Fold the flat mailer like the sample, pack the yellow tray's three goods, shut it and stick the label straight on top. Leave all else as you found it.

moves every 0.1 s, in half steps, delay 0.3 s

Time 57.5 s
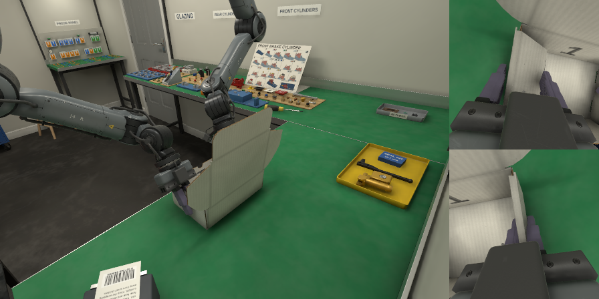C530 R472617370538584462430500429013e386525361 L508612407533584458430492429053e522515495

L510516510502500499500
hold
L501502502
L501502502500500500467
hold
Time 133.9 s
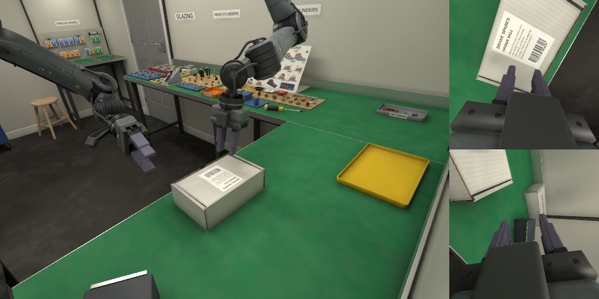C530 R449580376563542434529409470050e364497392 L494590399485598486415495552024e553518472

L497540495497500500500
L503522500
L502502503
L506476505
L512448511501500502540
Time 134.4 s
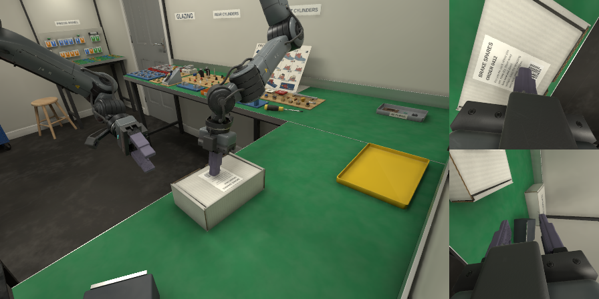C530 R449580376563542435529409470050e364497392 L487603393486598486415495552000e547521463

L533438526501500502540
L555440540500500500540e533484543
L569450550500500500540e544474550
L574462553500500500540e548466554
L569468554502500499540
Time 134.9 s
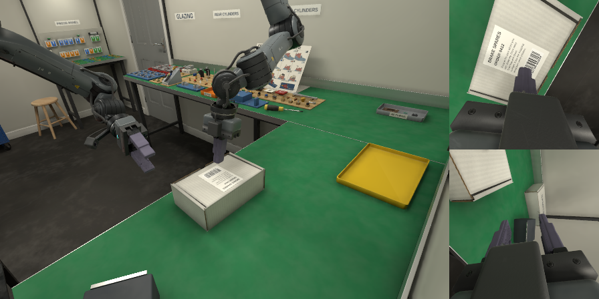C530 R449580376563542435529409470050e364497392 L490594396485598486415494552000e549520468

L562470547502500499538
L548476534
L534484525
L518492515
hold
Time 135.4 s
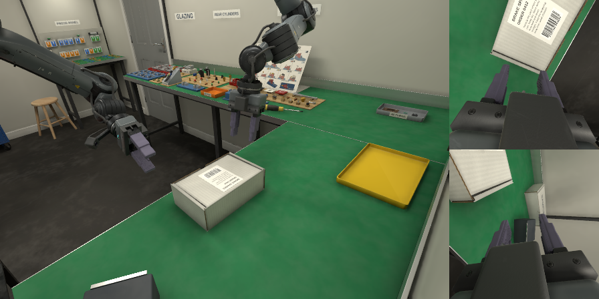C530 R449580376563542435529409470050e364497392 L510582411485598486415495552058e561512483

hold
hold
hold
hold
hold
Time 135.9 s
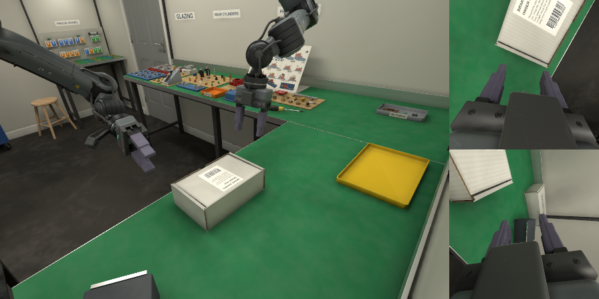C530 R449580376563542435529409470050e364497392 L513581413485598486415495552060e564508487

hold
hold
hold
hold
hold
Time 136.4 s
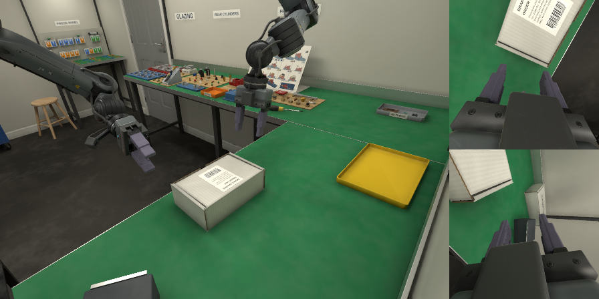C530 R449580376563542435529409470050e364497392 L513581413485598486415495552060e564508487

hold
hold
hold
hold
hold
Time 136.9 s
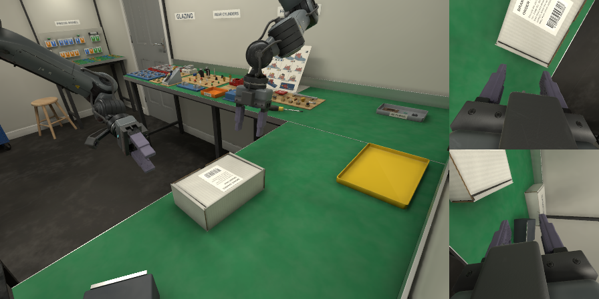C530 R449580376563542435529409470050e364497392 L513581413485598486415495552060e564508487

done
